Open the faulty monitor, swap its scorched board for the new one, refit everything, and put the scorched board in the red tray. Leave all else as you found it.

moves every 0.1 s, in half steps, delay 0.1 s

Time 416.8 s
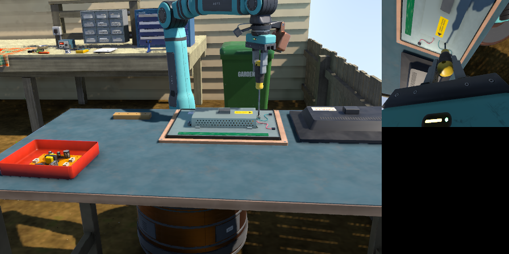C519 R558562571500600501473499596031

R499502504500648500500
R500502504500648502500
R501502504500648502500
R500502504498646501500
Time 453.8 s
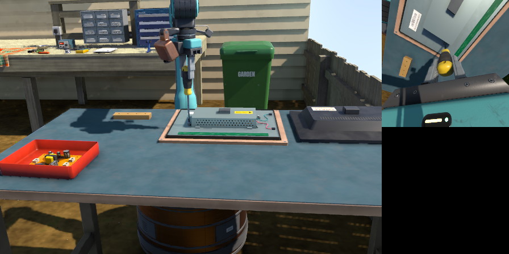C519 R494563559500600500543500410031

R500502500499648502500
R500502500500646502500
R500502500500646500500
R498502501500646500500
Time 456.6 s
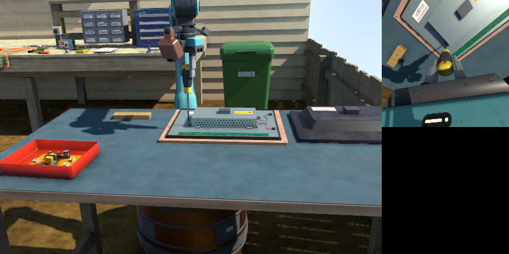C519 R494561559500600499589500455031

R499496503499354498500
R499496502500354500500
R498498502500356500500
R498498502500356500500
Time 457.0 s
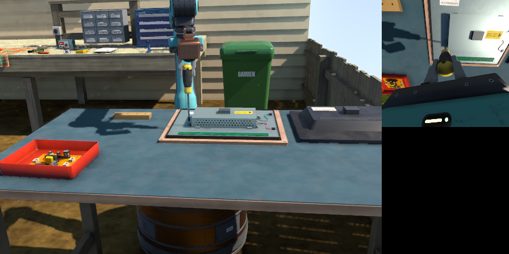C519 R494561559501600499595500533031

R497498501500356500500
R498498499500354500500
R499498499500354500500
R500498500500354500500
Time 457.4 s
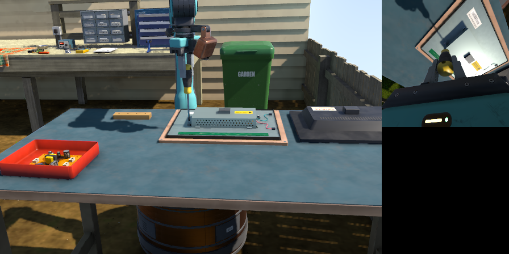C519 R494561559501600500543500590031

R500498500500354500500
R500498500500364500500
R500504500502406500500
R500508502502464500500
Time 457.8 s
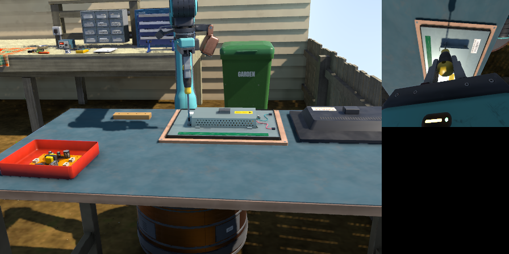C519 R494562558501600500472500596031

R499510502500534500500
R501506504500588500500
R501502504500622500500
R501502504500638500500
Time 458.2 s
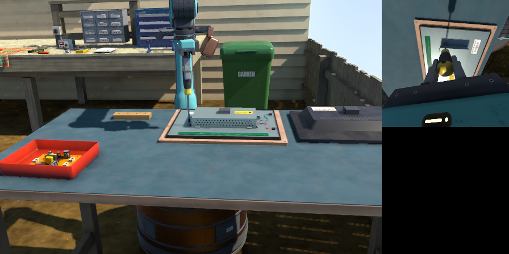C519 R494563559501600500502500600031

R500502504500644500500
R501502504500646500500
R502502504500648500500
R502502503500648500500
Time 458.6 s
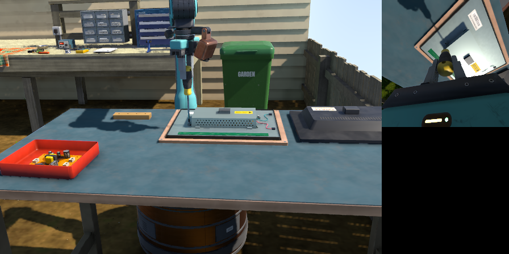C519 R494563559501600500572499569031

R503502503500646500500
R503502502500646500500
R503502503500646500500
R504502503500648500500
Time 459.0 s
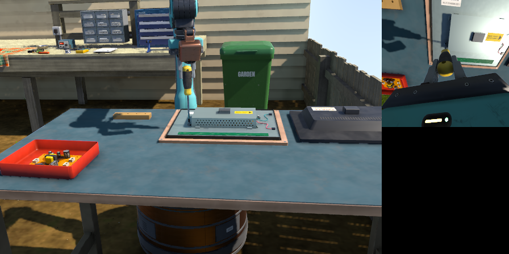C519 R494563559501600500600499497031

R502502502500648500500
R502502500500648500500
R502502499500646500500
R502502499500646500500
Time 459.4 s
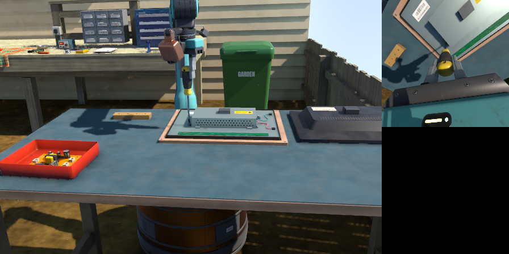C519 R494563559500600500568500426031

R501502501499646501500
R500502500499648502500
R500502500499648502500
R500502498500648500500
